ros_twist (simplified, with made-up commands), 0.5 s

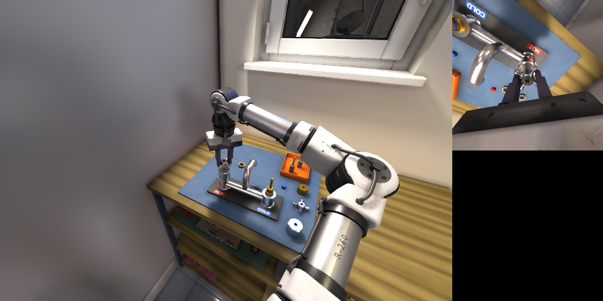R 712 146 143, 0 1 -100, -52 85 1, 30. Base. Camera 255 22 527, 79 20 -58, 25 -97 0

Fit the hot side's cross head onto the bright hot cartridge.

twist: {linear: {x: 0.000, y: 0.001, z: -0.053}, angular: {x: 0.00, y: 0.00, z: 0.00}}
gripper: {position: 0.000}
cmd_vel: {linear: {x: 0.000, y: 0.000}, angular: {z: 0.000}}
